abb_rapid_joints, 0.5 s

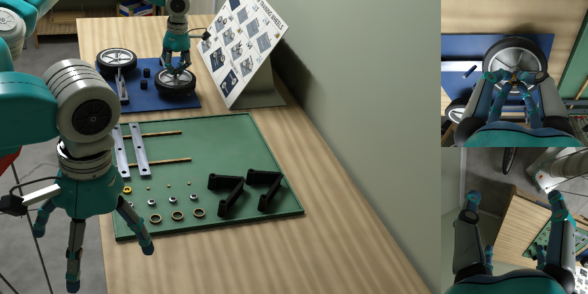R joints 134 57 -115 90 -46 83 130, 460 -210 1175, -1 0 -100, -7 100 0, 126, tips 0 -73 123, 72 0 123, 0 72 123, -72 0 123. L joints 66 106 -88 84 -70 69 -31, 341 665 943, -1 0 -100, 95 -32 -1, 15, tips 0 14 123, 14 0 123, 0 -14 123, -15 0 122. Torso joints 443. Base. Camera 666 -617 1677, -10 79 -61, 98 19 9
T_ROB_R: MoveAbsJ [134.3,57.1,-115.5,89.5,-45.9,83.2,129.8], vmax, fine, tool0;
T_ROB_R: g_MoveTo 126.1;
T_ROB_R: Set_thumb [0.0,-72.6,123.2];
T_ROB_R: Set_index [72.4,0.0,123.3];
T_ROB_R: Set_middle [0.0,72.4,123.3];
T_ROB_R: Set_ring [-72.4,0.0,123.3];
T_ROB_L: MoveAbsJ [65.9,105.7,-88.1,83.5,-69.7,69.4,-30.9], vmax, fine, tool0;
T_ROB_L: g_MoveTo 15.2;
T_ROB_L: Set_thumb [0.0,14.4,122.5];
T_ROB_L: Set_index [13.8,0.0,122.6];
T_ROB_L: Set_middle [0.0,-14.2,122.7];
T_ROB_L: Set_ring [-14.9,0.0,122.4];
Set_torso [443.2];
Set_base [0.0,0.0,0.0];

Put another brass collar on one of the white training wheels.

T_ROB_L: MoveAbsJ [65.2,105.3,-88.5,83.4,-69.6,68.2,-31.0], vmax, fine, tool0;
T_ROB_L: g_MoveTo 0.7;
T_ROB_L: Set_thumb [0.0,4.7,117.6];
T_ROB_L: Set_index [0.7,2.0,115.6];
T_ROB_L: Set_middle [-1.0,-1.1,116.3];
T_ROB_L: Set_ring [-1.7,1.0,115.6];
Set_base [0.0,0.1,0.0];
